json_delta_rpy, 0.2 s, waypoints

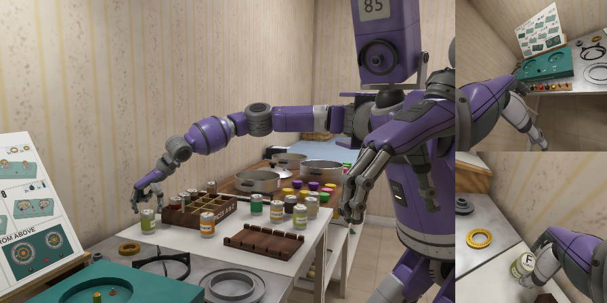R 727 -266 918, 0 0 -100, 98 -19 0, 38, tips 15 11 124, 15 83 125, 6 44 74, -10 40 66. L 369 442 1146, 0 0 -100, -100 0 0, 96, tips 15 12 123, 21 -106 124, 4 -106 125, -13 -107 122. Base. Camera 638 829 1292, -15 -97 -17, -99 16 -1

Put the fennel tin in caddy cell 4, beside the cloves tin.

{"right": {"position": {"x": 1.1, "y": 0.9, "z": -12.0}, "rotation": {"roll": 0.0, "pitch": -0.1, "yaw": 0.0}, "thumb": {"thumb_x": 0.0, "thumb_y": -0.7, "thumb_z": 0.0}, "index": {"index_x": 0.0, "index_y": 0.2, "index_z": 0.0}, "middle": {"middle_x": 0.0, "middle_y": 0.0, "middle_z": 0.1}, "ring": {"ring_x": 0.0, "ring_y": 0.0, "ring_z": 0.1}}, "left": {"position": {"x": 0.3, "y": 0.3, "z": -0.1}}, "base": {"forward": 0.0, "left": -0.1, "turn_left": 0.0}}
